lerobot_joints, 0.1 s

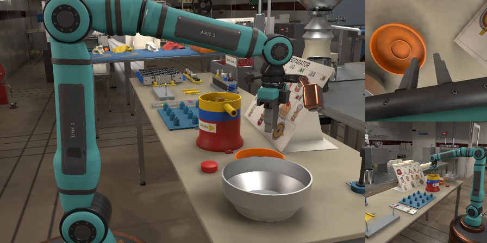R joints 31 -2 108 0 75 39, 546 -287 102, 0 0 -100, 94 34 0, 28. Camera -234 -986 445, 53 79 -30, 83 -56 -3
{"j1.pos": 30.6, "j2.pos": -2.4, "j3.pos": 107.6, "j4.pos": 0.1, "j5.pos": 74.8, "j6.pos": 39.4, "grip.pos": 25}

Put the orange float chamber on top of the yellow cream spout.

{"j1.pos": 30.6, "j2.pos": -2.4, "j3.pos": 108.0, "j4.pos": -0.1, "j5.pos": 74.2, "j6.pos": 39.5, "grip.pos": 25}
